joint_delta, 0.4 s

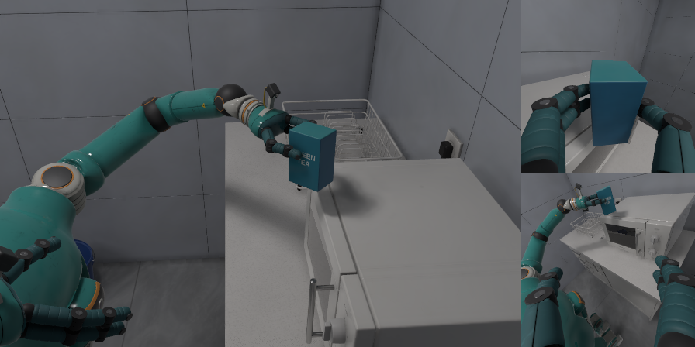R joints 62 88 46 127 -54 90 -46, 270 -223 407, 59 69 -42, 67 -71 -22, 126, tips 0 -75 146, 12 74 147, -12 74 147. L joints 97 80 -46 102 -71 27 -91, 606 120 386, 62 -78 -9, -78 -63 5, 51, tips 0 39 145, 12 -30 146, -12 -29 147. Torso joints 432. Camera 467 -638 829, 5 83 -55, 100 -6 0

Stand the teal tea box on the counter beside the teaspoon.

R500500501500500501500500 L211623743555804523169485t500491499i500506499m500507499
